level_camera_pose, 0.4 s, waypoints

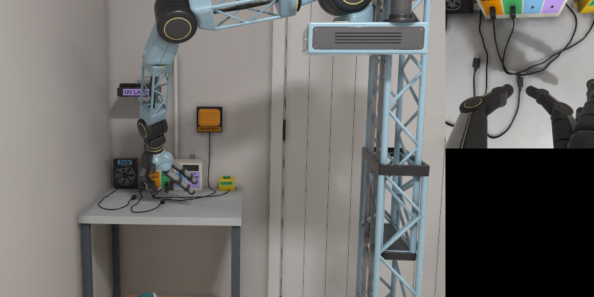R -232 465 2022, 4 89 45, 99 2 -13, 24, tips 0 -25 176, 30 125 156, 0 23 178, -30 125 157. Base. Camera 534, 0 15 99, 100 0 0
R442616755504589545599502487024t500500500i500500500m500500500r500500500 B500500500

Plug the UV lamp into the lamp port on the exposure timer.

R443617754505589545599501487025i500501500
